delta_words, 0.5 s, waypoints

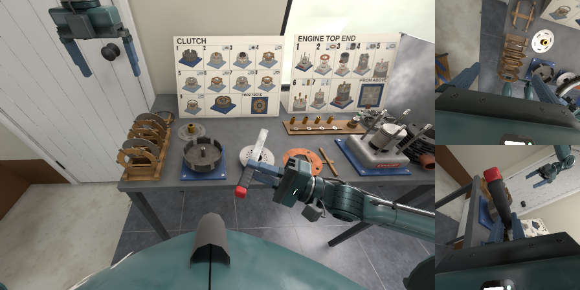R 81 338 250, -91 -3 41, 11 -98 18, 17. L -258 168 417, 0 100 0, 100 0 3, 110. Base. Camera 434, 0 72 70, 100 0 0

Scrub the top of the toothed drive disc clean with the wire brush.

R left 21 down 22 away 29 tipleft 1 close 17 L right 0 B500500500
